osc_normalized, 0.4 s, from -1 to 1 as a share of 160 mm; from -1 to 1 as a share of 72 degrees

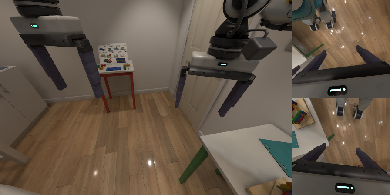R 434 -74 280, 0 0 -100, 0 100 0, 128. L 333 289 349, 0 0 -100, 0 100 0, 128. Base. Head 17 37. Camera 154 25 504, 76 23 -60, 29 -96 0

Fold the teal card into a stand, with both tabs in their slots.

[0.000, 0.000, 0.000, 0.000, 0.000, 0.000, -1.00, 0.000, 0.000, 0.000, 0.000, 0.000, 0.000, -1.00, 0.494, -0.058, -0.186, 0.000, 0.000]
